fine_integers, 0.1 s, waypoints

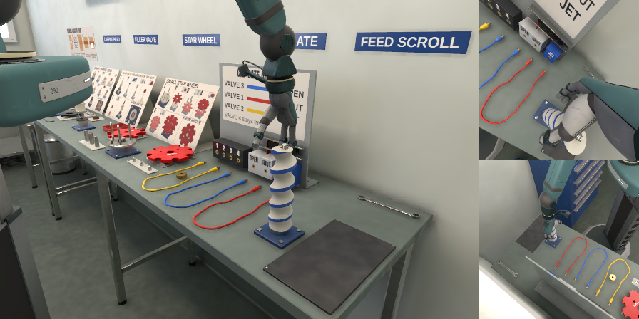R 526 164 1027, -40 -30 -87, 74 46 -49, 78, tips 15 0 124, 24 93 126, 6 93 125. Camera 390 -533 1268, 9 93 -36, 100 -9 1
52611,16352,102711,-13623,-25000,6847,7788,1468,40,12434,2383,9331,12564,594,9325,12539

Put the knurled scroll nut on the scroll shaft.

43830,27871,98144,-11893,-27827,4846,7875,1479,-8,12440,2379,9351,12561,588,9369,12539
